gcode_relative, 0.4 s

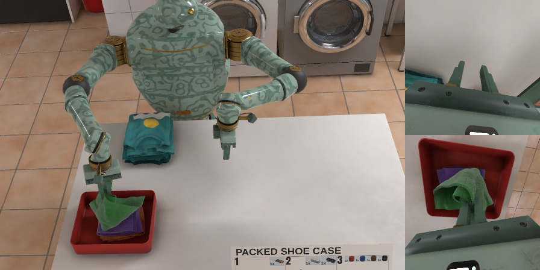R 707 -212 149, 17 -6 -98, 31 -94 11, 10. L 547 179 163, 1 -9 -100, 100 9 0, 36. Base. Camera 1758 224 1455, -71 -7 -71, -2 100 -8

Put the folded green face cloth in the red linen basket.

T1 G91 G1 X2.3 Y15.5 Z-17.5 A-2.7 B0.3 C-7.5 S5.3
